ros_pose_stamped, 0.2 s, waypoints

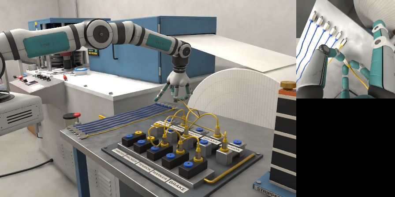R 789 -259 866, 16 16 -97, -58 -78 -23, 21, tips 0 -17 132, 99 -32 140, 12 14 132, -12 15 132, -96 -31 142. Base. Camera -289 -756 1189, 82 50 -26, 51 -86 -3
pose: {position: {x: 0.7891, y: -0.2587, z: 0.8655}, orientation: {x: -0.943, y: 0.311, z: -0.052, w: 0.104}}
gripper: {position: 0.0206}
thumb: {thumb_x: 0.0000, thumb_y: -0.0174, thumb_z: 0.1317}
index: {index_x: 0.0988, index_y: -0.0320, index_z: 0.1404}
middle: {middle_x: 0.0117, middle_y: 0.0144, middle_z: 0.1320}
ring: {ring_x: -0.0118, ring_y: 0.0149, ring_z: 0.1320}
little: {little_x: -0.0965, little_y: -0.0313, little_z: 0.1423}
base: {forward: 0.0000, left: 0.0000, turn_left: 0.000}

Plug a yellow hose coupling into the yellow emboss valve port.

pose: {position: {x: 0.7692, y: -0.2606, z: 0.9092}, orientation: {x: -0.970, y: 0.227, z: -0.035, w: 0.079}}
gripper: {position: 0.0060}
thumb: {thumb_x: 0.0000, thumb_y: -0.0138, thumb_z: 0.1293}
index: {index_x: 0.0939, index_y: -0.0306, index_z: 0.1428}
middle: {middle_x: 0.0068, middle_y: 0.0122, middle_z: 0.1292}
ring: {ring_x: -0.0078, ring_y: 0.0127, ring_z: 0.1293}
little: {little_x: -0.1003, little_y: -0.0328, little_z: 0.1401}
base: {forward: 0.0001, left: 0.0000, turn_left: 0.000}
